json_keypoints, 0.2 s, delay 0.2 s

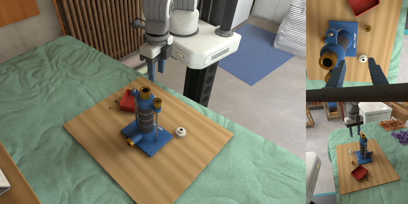R 439 270 1074, 0 -1 -100, -96 -28 0, 42. Camera 814 734 1538, -43 -56 -71, -79 61 0
{"arm": {"points": [438.9, 270.3, 1193.5, 468.7, 278.3, 1073.4, 408.7, 261.0, 1073.6]}}

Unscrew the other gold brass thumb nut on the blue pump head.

{"arm": {"points": [485.1, 333.8, 1199.9, 514.6, 323.6, 1079.9, 455.3, 343.2, 1079.9]}}
